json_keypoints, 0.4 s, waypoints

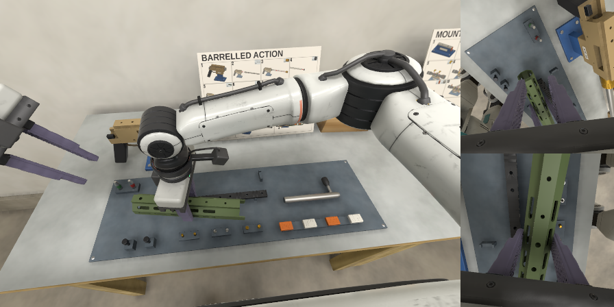R 359 73 884, 0 0 -100, -99 16 0, 46. L 398 263 1024, 17 -34 -92, 90 -32 28, 38. Base. Head -6 51. Camera 146 -7 1344, 63 -7 -78, -10 -99 0
{"right": {"points": [359.1, 72.2, 1003.6, 391.9, 67.5, 883.6, 326.5, 77.9, 883.5]}, "left": {"points": [378.3, 304.7, 1135.1, 424.7, 254.0, 1032.5, 371.9, 272.8, 1016.0]}, "base": [0.0, 0.0, 0.000], "head": [-0.103, 0.888]}

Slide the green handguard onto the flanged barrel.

{"right": {"points": [374.2, 11.4, 1039.0, 392.8, -8.9, 918.9, 355.5, 33.1, 919.1]}, "left": {"points": [378.1, 304.4, 1135.2, 424.5, 253.7, 1032.6, 371.7, 272.5, 1016.1]}}
